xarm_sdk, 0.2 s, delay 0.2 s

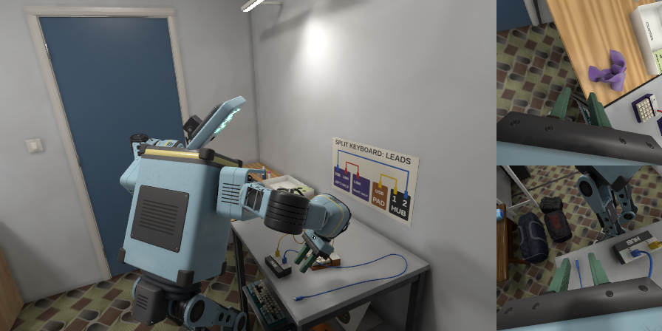R 30 -466 129, -41 47 -78, 74 68 2, 34. L 413 205 191, 45 -6 -89, 25 -95 19, 34. Base. Camera -697 -711 738, 82 48 -31, 48 -88 -7
right.set_servo_cartesian([30.4, -466.0, 128.6, 178.6, -38.5, 133.4])
right.set_gripper_position(261)
left.set_servo_cartesian([412.5, 205.0, 191.5, 168.1, -24.4, 19.6])
left.set_gripper_position(262)
base.move(0.0, 0.0, 0.0)

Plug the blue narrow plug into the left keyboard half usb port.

right.set_servo_cartesian([9.6, -467.1, 56.8, 180.1, -45.9, 132.4])
left.set_servo_cartesian([412.8, 204.6, 191.6, 168.2, -24.4, 19.6])
